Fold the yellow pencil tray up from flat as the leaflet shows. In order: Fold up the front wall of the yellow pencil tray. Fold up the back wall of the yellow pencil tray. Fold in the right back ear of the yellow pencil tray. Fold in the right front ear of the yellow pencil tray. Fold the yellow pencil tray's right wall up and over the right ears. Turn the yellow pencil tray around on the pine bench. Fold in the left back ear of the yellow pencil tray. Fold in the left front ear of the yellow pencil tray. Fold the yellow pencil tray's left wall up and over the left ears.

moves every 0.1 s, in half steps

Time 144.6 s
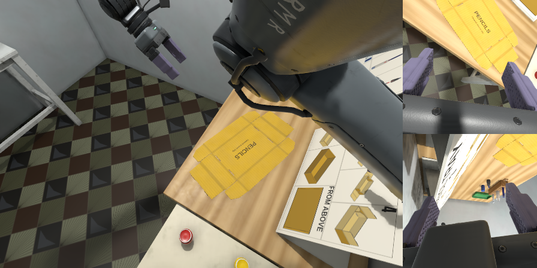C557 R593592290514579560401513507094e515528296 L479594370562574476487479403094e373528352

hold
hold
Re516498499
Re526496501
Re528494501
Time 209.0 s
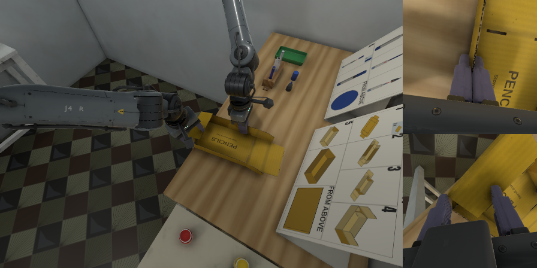C557 R487646344527594520579467552057e408546298 L534657354521597487458497409005e515559438

R500508502
R492502500502502492500
R488502496506508488500
R488504492507516484500
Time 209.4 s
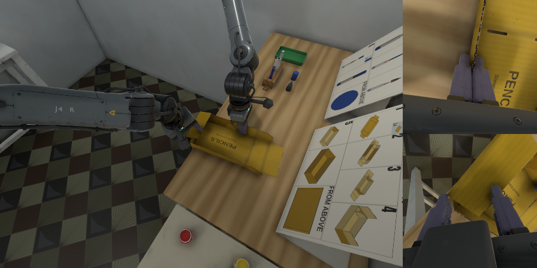C557 R485646344533592521579461547056e404544297 L534657354520597486458496410005e515559438

R480514499509522482500
R474524505507522480500
R486520508504522486500
R502510508500522494500
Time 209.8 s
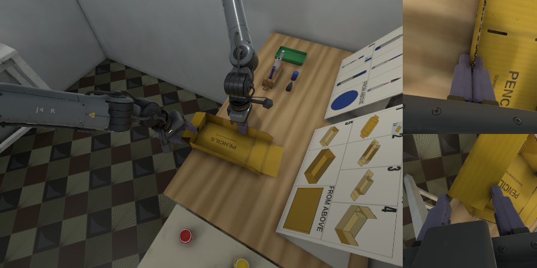C557 R481648344546587518581451531057e395544300 L534656354521597486457496410005e515559438

R506508510500514498500
hold
hold
R496502502
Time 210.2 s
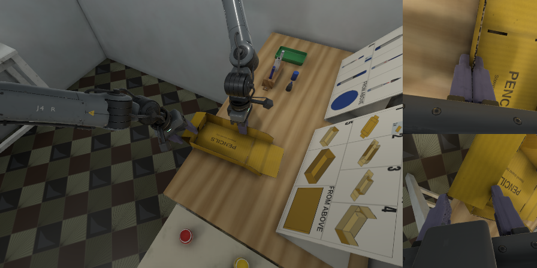C557 R481648344547587516582451528057e394544301 L534656354521597486457496410005e516559438

R484498499
R468502501
R458506511500496500500
R465506531
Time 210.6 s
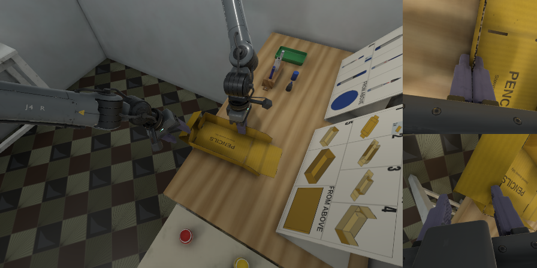C557 R474649346547587517582450529057e391542300 L533657354520597486456496410005e515559438

R480504545
R508504544
R533502529
R546498504498500504500
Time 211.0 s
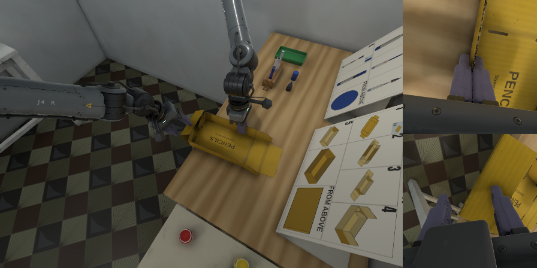C557 R476649354547587517582450529057e391546304 L533657354520597486456496410005e515559438

R546496488498500508500
R541496483496500512500
R535498485495500516500
R526500491495500516500
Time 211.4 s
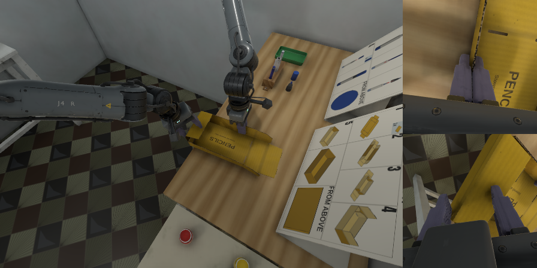C557 R486648351538592514586460531057e399549304 L533657354520597486456496410005e515559438

R516500493496500512500
R506500496498500508500
R502500498
hold
